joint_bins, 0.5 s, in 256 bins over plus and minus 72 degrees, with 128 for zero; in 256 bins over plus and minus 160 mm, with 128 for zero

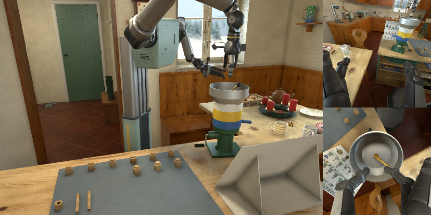R joints 128 25 -119 103 -71 32 60, 513 -130 415, -3 0 -100, -25 97 1, 33, tips 0 -27 145, 23 102 129, 0 24 147, -23 100 131. L joints 47 116 -122 119 40 43 150, 294 421 292, 75 -61 -27, -63 -78 1, 126, tips 0 74 145, 23 -103 129, 0 -73 147, -23 -102 129. Torso joints 923. Base. Camera 726 -1248 607, -44 84 -31, 89 46 -2

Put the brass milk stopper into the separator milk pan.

128 107 118 112 127 141 93 26 128 131 127 128 128 128 128 122 126 128 127 129 128 129 129 129 128 128 128 255 128 128 128 128 128 128 128 128 128 128 128 128 127 128 128 128
